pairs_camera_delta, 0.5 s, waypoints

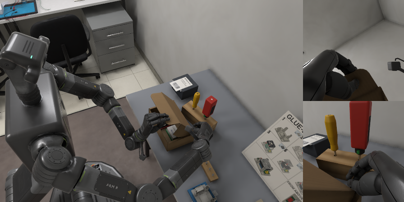R 220 135 1151, -30 2 95, 76 -61 25, 0, tips 15 44 124, 24 54 125, 6 51 126, -10 41 61, -22 40 55. L 69 81 1021, 92 -38 -5, 28 56 78, 0, tips 15 -42 122, 23 -55 125, 5 -54 124, -10 -42 56, -22 -42 51. Base. Camera 1033, 1 -65 -76

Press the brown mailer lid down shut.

R: position x=-2 y=+0 z=+0 thumb thumb_x=+0 thumb_y=+2 thumb_z=-1 index index_x=+0 index_y=-2 index_z=+0 middle middle_x=+0 middle_y=-3 middle_z=-1 ring ring_x=+1 ring_y=+0 ring_z=+0 little little_x=+0 little_y=+0 little_z=+0 | L: position x=+0 y=+18 z=+21 rotation rx=+0.1 ry=+0.3 rz=-0.3 thumb thumb_x=+3 thumb_y=-21 thumb_z=-10 index index_x=-2 index_y=+14 index_z=-6 middle middle_x=+0 middle_y=+13 middle_z=-7 ring ring_x=+0 ring_y=+0 ring_z=+0 little little_x=+0 little_y=+0 little_z=+0 | base forward=+0 left=+0 turn_left=+0.0
